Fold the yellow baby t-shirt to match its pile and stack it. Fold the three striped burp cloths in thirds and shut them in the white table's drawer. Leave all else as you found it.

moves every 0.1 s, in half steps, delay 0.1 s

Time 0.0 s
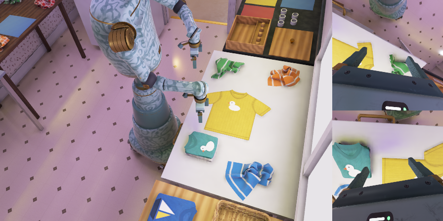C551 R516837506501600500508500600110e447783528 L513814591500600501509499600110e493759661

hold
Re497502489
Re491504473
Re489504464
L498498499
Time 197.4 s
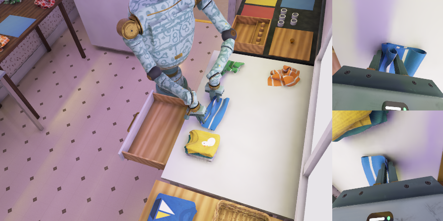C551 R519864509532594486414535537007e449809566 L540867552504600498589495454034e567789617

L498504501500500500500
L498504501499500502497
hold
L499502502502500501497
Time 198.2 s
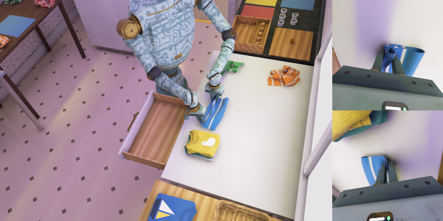C551 R519864509532594486414535537007e449809566 L540866552505600498588495454024e567789617

hold
L498504501502500501497
hold
L499504502499500502497
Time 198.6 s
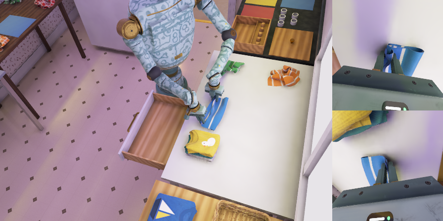C551 R519864509532594486414535537007e449809566 L540866552505600498588495454019e567789617

hold
L498504501500500500497
L499504502502500501500
L499504502502500501497
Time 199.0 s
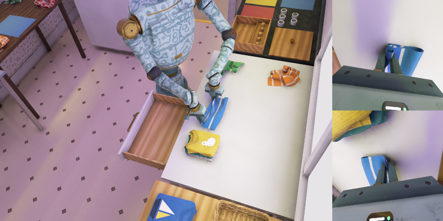C551 R519864509532594486414535537007e449809566 L540866552505600498588494454015e567789617

hold
L499502502499500502497
hold
L499504502500498500497
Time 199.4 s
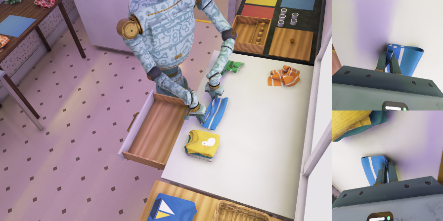C551 R519864509532594486414535537007e449809566 L540866552504600498588495453012e567789617

hold
L501504502500500500500
hold
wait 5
R502494501502502507500 L502496501499500496495
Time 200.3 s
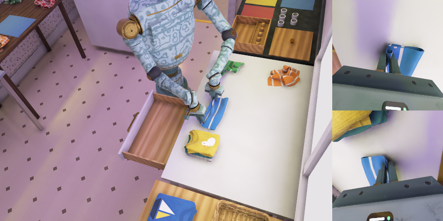C551 R519864509532594486414535537007e449809566 L540866552504600498589495454010e567789617

R504486499506504514500 L504484501496498491495
R507478498509506519500 L508472500493498488500
R507472498511508522500 L510464501492498485500
R508466500508506517500 L508460502495498488500
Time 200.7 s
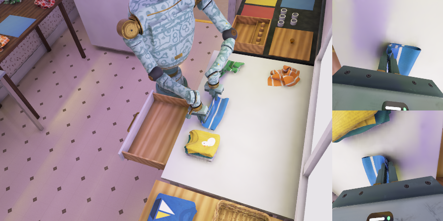C551 R520861508521597490412523541007e454805560 L541862552511599494588487455006e569788618

R508464500504504507500 L510460503498500493500
R508464502501502502500 L512460501
R510462503 L512462501500502500500
R508468502500502500500 L510470503
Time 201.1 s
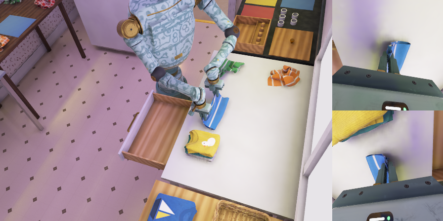C551 R522853509515598492412517544007e457802558 L544854553516598492588483455006e572785618

R505478504500502500500 L508480502
R501490502 L504490501
L502496501
hold
